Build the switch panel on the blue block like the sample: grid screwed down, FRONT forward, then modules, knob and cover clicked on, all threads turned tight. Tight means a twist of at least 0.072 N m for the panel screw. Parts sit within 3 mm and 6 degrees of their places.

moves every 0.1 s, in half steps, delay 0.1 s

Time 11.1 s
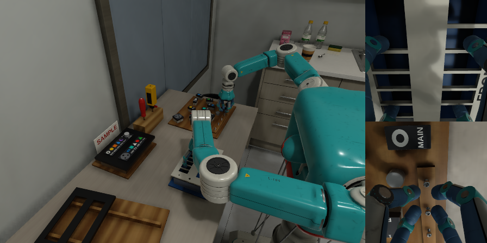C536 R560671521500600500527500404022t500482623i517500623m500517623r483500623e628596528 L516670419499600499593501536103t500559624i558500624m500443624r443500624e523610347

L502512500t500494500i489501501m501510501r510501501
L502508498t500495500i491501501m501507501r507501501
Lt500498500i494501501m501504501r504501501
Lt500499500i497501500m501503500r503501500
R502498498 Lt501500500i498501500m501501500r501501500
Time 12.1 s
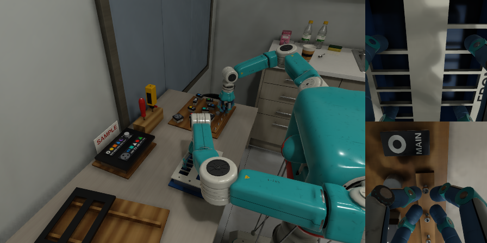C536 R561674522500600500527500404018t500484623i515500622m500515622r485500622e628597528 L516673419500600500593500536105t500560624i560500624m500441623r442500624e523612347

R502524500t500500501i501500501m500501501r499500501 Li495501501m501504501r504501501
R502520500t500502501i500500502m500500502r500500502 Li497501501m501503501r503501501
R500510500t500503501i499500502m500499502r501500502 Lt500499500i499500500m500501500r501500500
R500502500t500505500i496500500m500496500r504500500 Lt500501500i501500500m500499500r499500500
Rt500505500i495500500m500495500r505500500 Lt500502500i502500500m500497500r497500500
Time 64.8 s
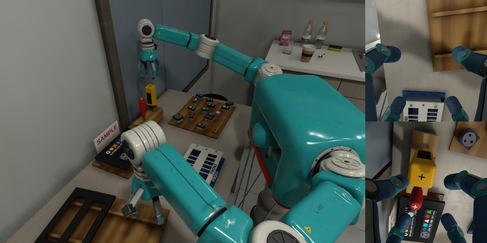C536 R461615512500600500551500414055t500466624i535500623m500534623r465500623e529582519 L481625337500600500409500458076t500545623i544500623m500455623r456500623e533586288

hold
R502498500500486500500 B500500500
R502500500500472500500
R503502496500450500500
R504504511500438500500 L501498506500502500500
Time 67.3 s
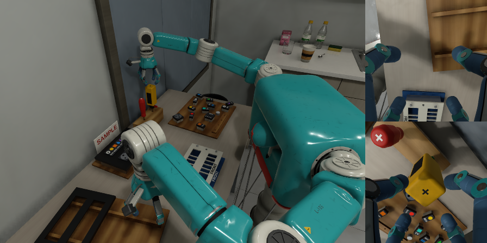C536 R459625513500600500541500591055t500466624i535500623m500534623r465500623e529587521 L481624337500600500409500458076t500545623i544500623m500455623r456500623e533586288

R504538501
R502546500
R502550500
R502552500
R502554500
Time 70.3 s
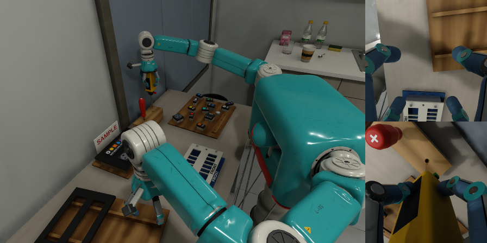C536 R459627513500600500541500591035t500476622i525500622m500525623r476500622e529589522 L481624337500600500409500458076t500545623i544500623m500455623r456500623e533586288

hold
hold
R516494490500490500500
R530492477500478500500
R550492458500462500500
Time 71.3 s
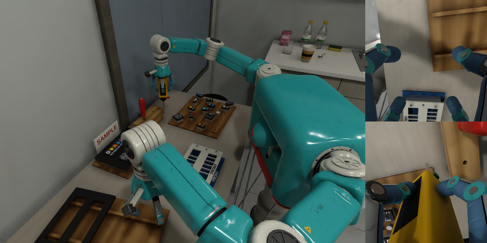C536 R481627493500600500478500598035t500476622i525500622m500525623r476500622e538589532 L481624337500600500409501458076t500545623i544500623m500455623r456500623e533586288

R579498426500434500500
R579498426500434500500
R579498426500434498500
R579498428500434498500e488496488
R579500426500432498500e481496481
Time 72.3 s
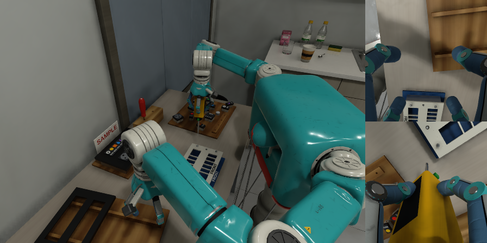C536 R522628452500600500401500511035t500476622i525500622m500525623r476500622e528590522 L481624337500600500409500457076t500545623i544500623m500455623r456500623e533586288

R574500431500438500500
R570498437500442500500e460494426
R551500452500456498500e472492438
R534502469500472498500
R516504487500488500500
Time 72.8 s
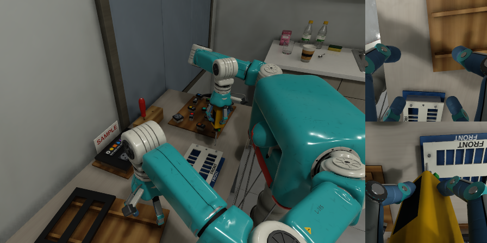C536 R537629438500600500406500465035t500476622i525500622m500525623r476500622e519589505 L481624337500600500409500457076t500545623i544500623m500455623r456500623e533586288

R507504497
R502504500
R502504500
hold
hold
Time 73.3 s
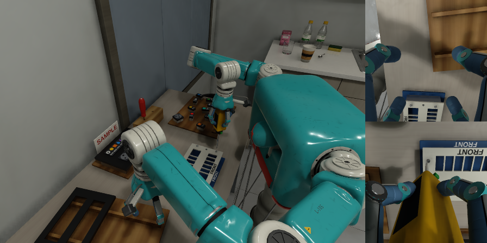C536 R538631437500600500407500464035t500476622i525500622m500525623r476500622e519590504 L481624337500600500409500457076t500545623i544500623m500455623r456500623e533586288

hold
R499502496
R497508493498500498500
R499510496
R500508498
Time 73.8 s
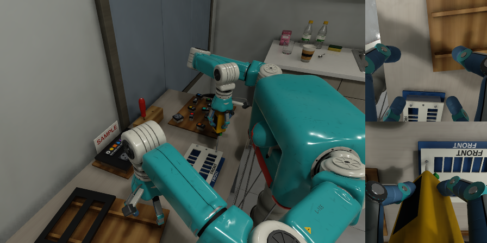C536 R537634436501600500407501464035t500476622i525500622m500525623r476500622e518592504 L481624337500600500409500457076t500545623i544500623m500455623r456500623e533586288

R502508500
R502510500i467501480
R502510500
R502510500
R502512500i466501479m500464476r534501478
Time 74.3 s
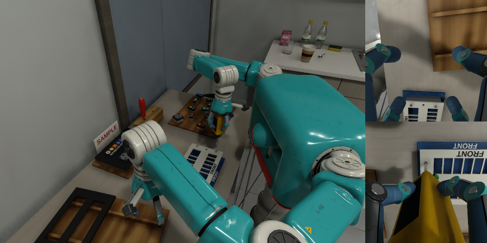C536 R537635436501600499407500464035t500476622i525500622m500525622r476500622e518593504 L481624337500600500409500457076t500545623i544500623m500455623r456500623e533586288

L500498500
hold
R502512502t500526485i465500478r535500477
R502514502
hold
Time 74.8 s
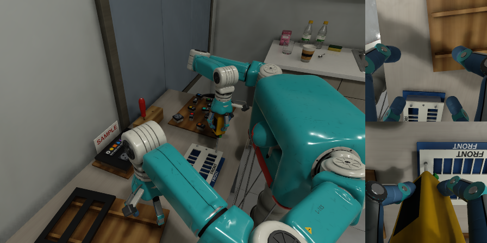C536 R537636436501600499407500464035t500476622i525500622m500525622r476500622e518594504 L481624337500600500409500457076t500545623i544500623m500455623r456500623e533586288

R502514500t500527484i464500476m500463475r536500476
hold
R502514502i463500476m500462474r537500475
hold
hold
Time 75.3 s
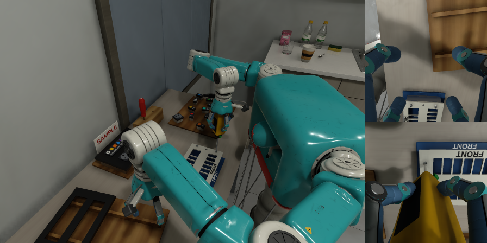C536 R537636436501600499407500464035t500476622i525500622m500525622r476500622e518594504 L481624337500600500409500457076t500545623i544500623m500455623r456500623e533586288

hold
Rt500528483i462500475m500461473r538500474
hold
hold
hold
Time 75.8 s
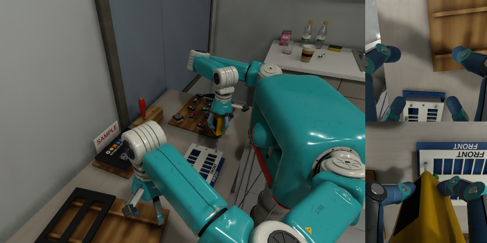C536 R537636436501600499407500464035t500476622i525500622m500525622r476500622e518594504 L481624337500600500409500457076t500545623i544500623m500455623r456500623e533586288

hold
hold
hold
hold
hold
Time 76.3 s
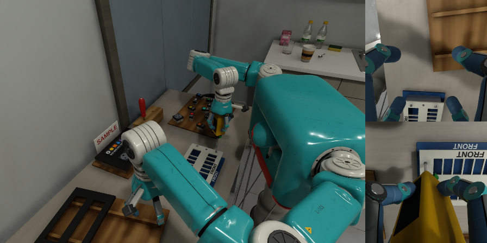C536 R537636436501600499407500464035t500476622i525500622m500525622r476500622e518594504 L481624337500600500409500457076t500545623i544500623m500455623r456500623e533586288

hold
hold
hold
hold
R504506501500500500500
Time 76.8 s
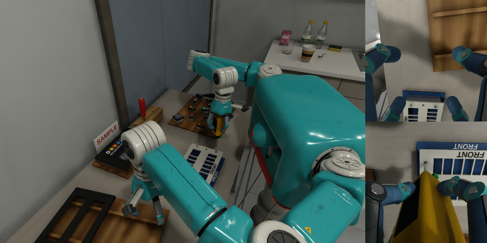C536 R537636436501600499407500463035t500476622i525500622m500525622r476500622e518594504 L481624337500600500409500457076t500545623i544500623m500455623r456500623e533586288

R504502501502496500500
R504500501502496500500
R502498500500496500500
R502490500500496500500
R502484500500496500500
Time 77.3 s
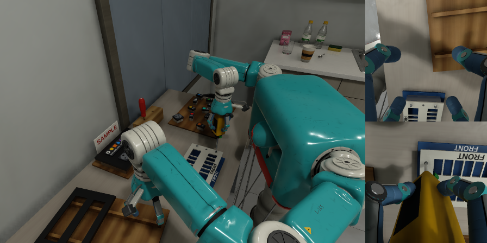C536 R537636436501600500409501459035t500476622i525500622m500525622r476500622e518594504 L481624337500600500409500457076t500545623i544500623m500455623r456500623e533586288

R497474491
R493472479
R482480450500502500500e491462460
R470486426500504500500e486462437
R464488411500506502500e483478418
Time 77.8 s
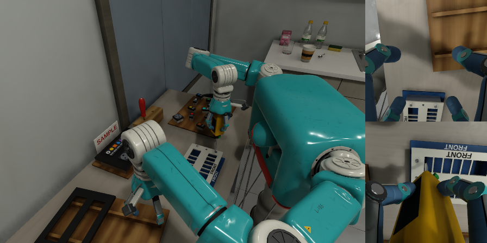C536 R534632429501600500409501458035t500476622i525500622m500525622r476500622e517590499 L481624337500600500409500457076t500545623i544500623m500455623r456500623e533586288

R463490407e486488413
R461490406500504502500
R461490406500504500500
R463486409500504502500
R469490420500504502500
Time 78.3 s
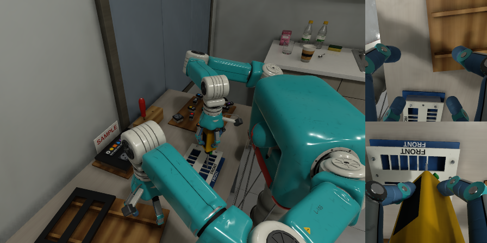C536 R521630402501600500407501462035t500476622i525500622m500525622r476500622e514585472 L481624337500600500409500457076t500545623i544500623m500455623r456500623e533587288

R477494441
R486498463498502502500
R494502485
R501504496
R502504500500500500500
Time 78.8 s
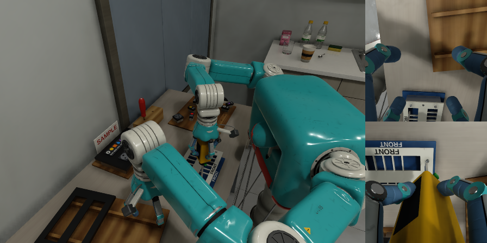C536 R517631393500600500407500464035t500476622i525500622m500525622r476500622e515585463 L481624337500600500409500457076t500545623i544500623m500455623r456500623e533587288

R502504500
hold
hold
hold
R500502500498500500500
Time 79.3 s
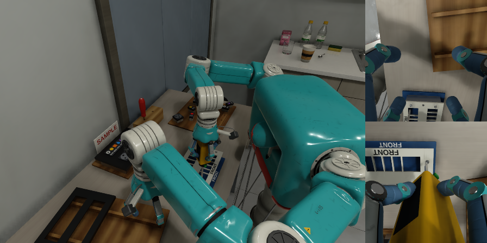C536 R517632393500600500407500464035t500476622i525500622m500525622r476500622e515586463 L481624337500600500409500457076t500545623i544500623m500455623r456500623e533587288

R498510500
R498512500
R502508498
R502508498
R502510500
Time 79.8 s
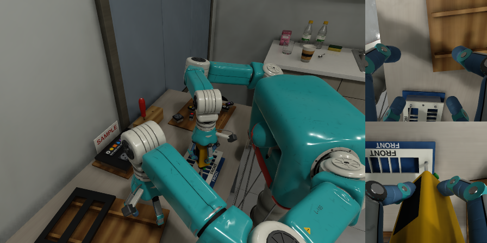C536 R517635392500600499407500464035t500476622i525500622m500525622r476500622e514588464 L481624337500600500409500457076t500545623i544500623m500455623r456500623e533587288

R502510502
R502512502500500498500
R502514500
hold
R502514502
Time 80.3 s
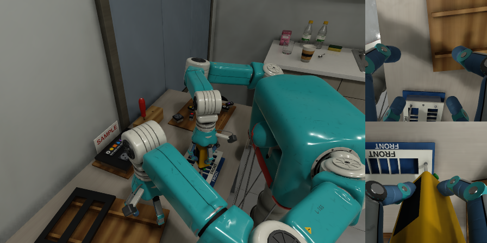C536 R517636392500600498407500464035t500476622i525500622m500525622r476500622e514589464 L481624337500600500409500457076t500545623i544500623m500455623r456500623e533587288

R502516502
hold
R502516502
R502518502
hold
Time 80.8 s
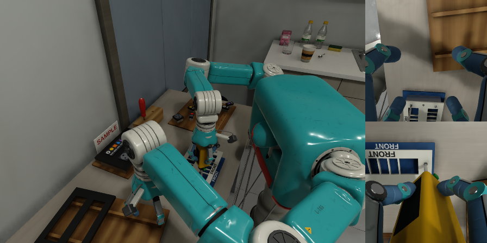C536 R517636392500600498407500464035t500476622i525500622m500525622r476500622e514589464 L481624337500600500409500457076t500545623i544500623m500455623r456500623e533587288

hold
hold
hold
hold
hold
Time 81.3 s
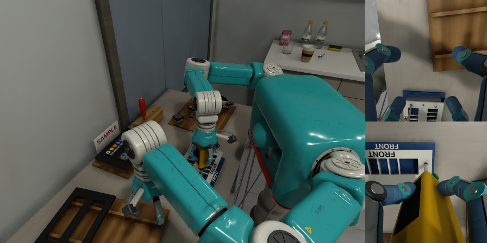C536 R517636392500600498407500464035t500476622i525500622m500525622r476500622e514589464 L481624337500600500409500457076t500545623i544500623m500455623r456500623e533587288

hold
hold
hold
hold
hold
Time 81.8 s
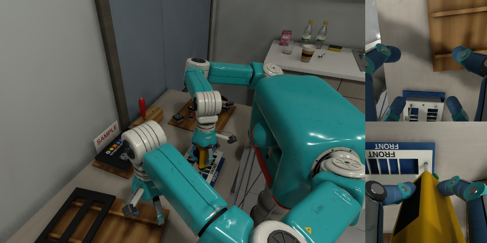C536 R517636392500600498407500464035t500476622i525500622m500525622r476500622e514589464 L481624337500600500409500457076t500545623i544500623m500455623r456500623e533587288

hold
hold
hold
hold
hold
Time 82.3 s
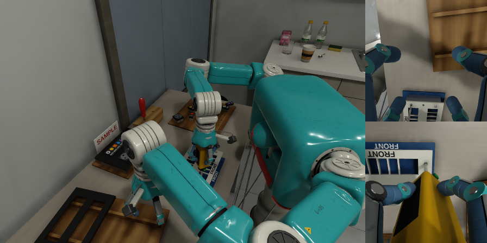C536 R517637392500600498407500463035t500476622i525500622m500525622r476500622e514589464 L481624337500600500409500457076t500545623i544500623m500455623r456500623e533587288

hold
hold
hold
R504508501500502500500
R502506500500498500500
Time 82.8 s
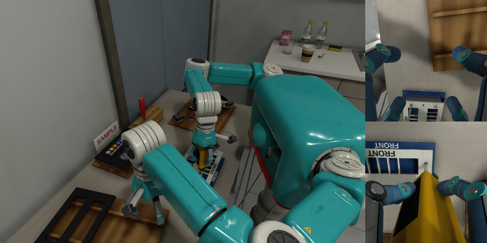C536 R517636392500600498408500462035t500476622i525500622m500525622r476500622e514589464 L481624337500600500409500457076t500545623i544500623m500455623r456500623e533587288

R502504500500496500500
R502502500500496500500
R502496500500494500500
R502492502
R500480502500498500500
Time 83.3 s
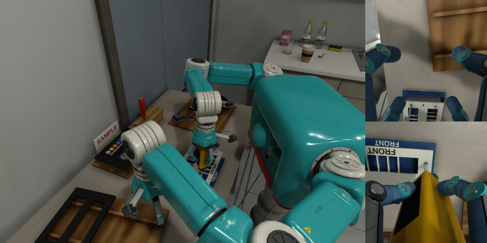C536 R517636392500600499410500457035t500476622i525500622m500525622r476500622e514589464 L481624337500600500409500457076t500545623i544500623m500455623r456500623e533587288

R491468507
R466470519500504500500
R440478530502508500500
R425482536502508500500
R427482536502508500500
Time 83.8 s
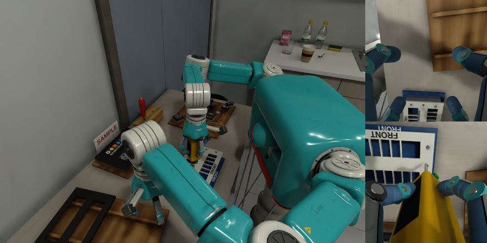C536 R507631397500600500408500460035t500476622i525500622m500525622r476500622e514587467 L481624337500600500409500457076t500545623i544500623m500455623r456500623e533587288

R449488526500506500500
R469494517500504500500
R487500508
R498502502
R502504498
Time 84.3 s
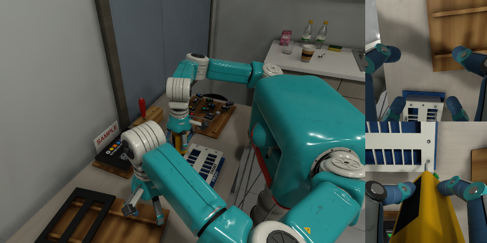C536 R497631403501600500407501464035t500476622i525500622m500525622r476500622e514587471 L481624337500600500409500457076t500545623i544500623m500455623r456500623e533587288

R504504499500500502500
hold
hold
R502496500
hold
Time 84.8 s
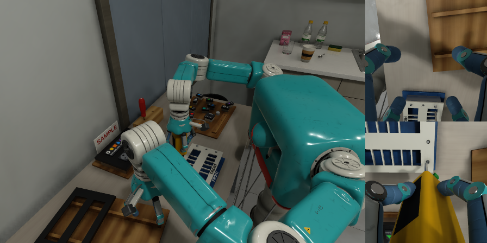C536 R497632402500600500407500464035t500476622i525500622m500525622r476500622e514588471 L481624337500600500409500457076t500545623i544500623m500455623r456500623e533587288

hold
R500502498
R499508496498500500500
R498510498
R500510500
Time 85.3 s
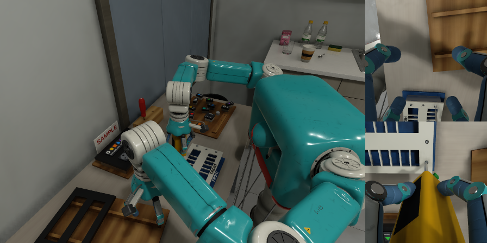C536 R496634402500600499407500464035t500476622i525500622m500525622r476500622e513589471 L481624337500600500409500457076t500545623i544500623m500455623r456500623e533587288

R502510500
R504510499
R502508500
R502512500
hold
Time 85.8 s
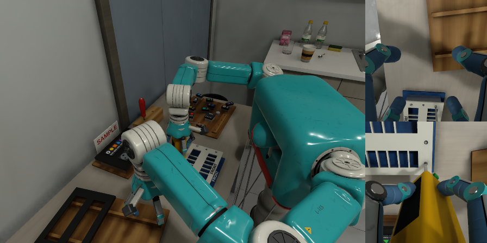C536 R496636402500600499407499464035t500476622i525500622m500525622r476500622e513590471 L481624337500600500409500457076t500545623i544500623m500455623r456500623e533587288

R502512500
R502514500
hold
R500514502
R500516502
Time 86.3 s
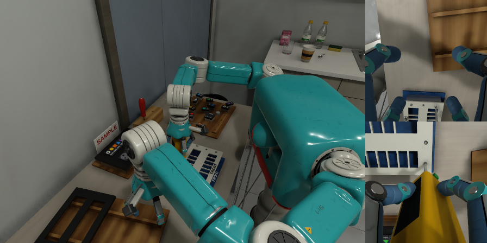C536 R496636402500600499407499464035t500476622i525500622m500525622r476500622e513590471 L481624337500600500409500457076t500545623i544500623m500455623r456500623e533587288

hold
hold
hold
hold
hold
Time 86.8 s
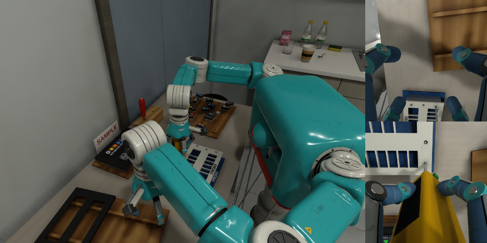C536 R496636402500600499407499464035t500476622i525500622m500525622r476500622e513590471 L481624337500600500409500458076t500545623i544500623m500455623r456500623e533587288

hold
hold
hold
hold
hold
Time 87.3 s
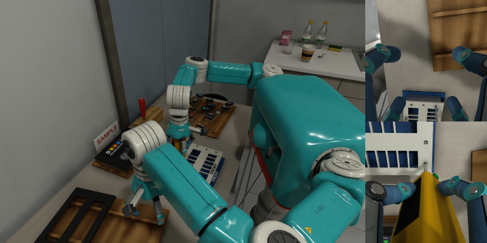C536 R496636402500600499407499464035t500476622i525500622m500525622r476500622e513590471 L481624337500600500409500457076t500545623i544500623m500455623r456500623e533587288

hold
hold
hold
R502512500
hold
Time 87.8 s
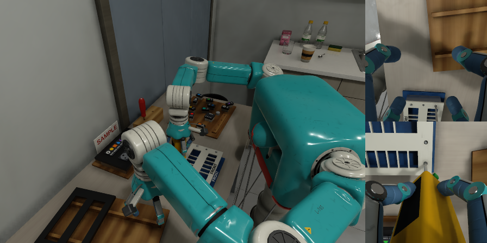C536 R496637402500600499407499464035t500476622i525500622m500525622r476500622e513591471 L481624337500600500409500457076t500545623i544500623m500455623r456500623e533587288

hold
hold
hold
hold
hold
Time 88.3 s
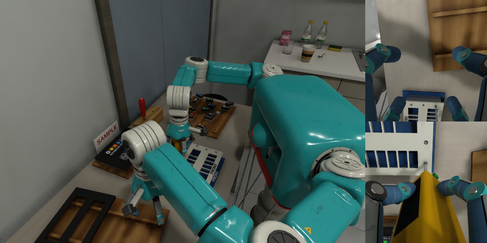C536 R496637402500600499407499463035t500477622i525500622m500525622r476500622e513591471 L481624337500600500409500457076t500545623i544500623m500455623r456500623e533587288

hold
hold
hold
hold
hold
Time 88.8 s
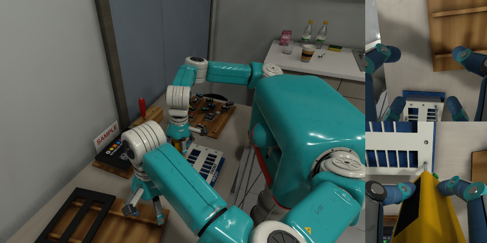C536 R496637402500600499407499463035t500476622i525500622m500525622r476500622e513591471 L481624337500600500409500457076t500545623i544500623m500455623r456500623e533587288

hold
hold
hold
hold
hold
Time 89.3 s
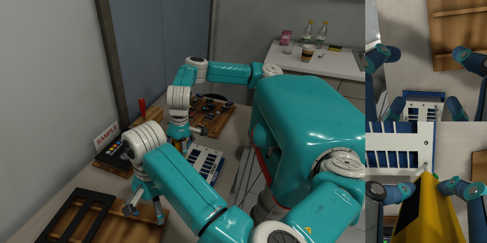C536 R496637402500600499407499463035t500476622i525500622m500525622r476500622e513591471 L481624337500600500409500457076t500545623i544500623m500455623r456500623e533587288

R500508502500500500500
R500504502500496500500
R502502502500494498500
R502498500500492498500
R502492500500494500500
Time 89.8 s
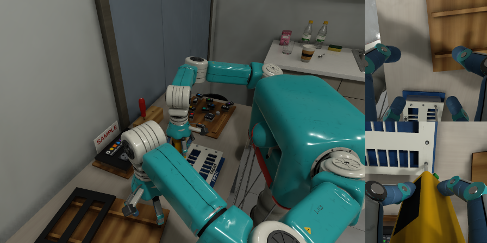C536 R496637402501600499409500459035t500476622i525500622m500525622r476500622e513591471 L481624337500600500409500457076t500545623i544500623m500455623r456500623e533587288

R504484501500496500500
R508474512
R514472527
R526478553500502500500
R536484577500504500500
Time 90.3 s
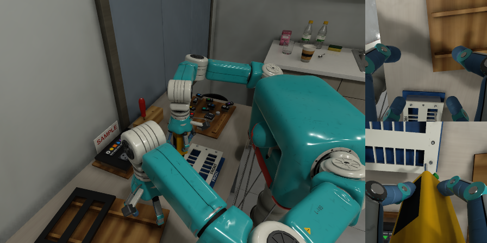C536 R498633406501600499409500458035t500476622i525500622m500525622r476500622e513589474 L481624337500600500409500458076t500545623i544500623m500455623r456500623e533587288

R544488591500504500500
R547490595502504500500
R545488595502504500500
R545488595502506500500
R544488591
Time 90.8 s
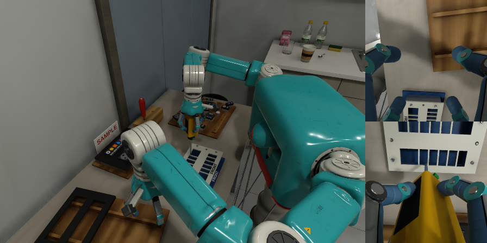C536 R509631430500600499408500461035t500476622i525500622m500525622r476500622e517588498 L481624337500600500409501457076t500545623i544500623m500455623r456500623e533587288

R539490582500504500500
R528494560e532494560
R518498536e521496534
R510502516502500498500e509500518
R505504505
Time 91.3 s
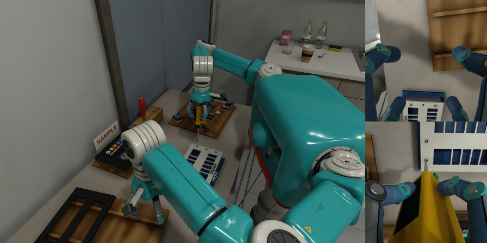C536 R517630446500600500407499464035t500476622i525500622m500525622r476500622e525587516 L481624337500600500409500457076t500545623i544500623m500455623r456500623e533586288

R502504500
R502502498
R502500498
hold
hold
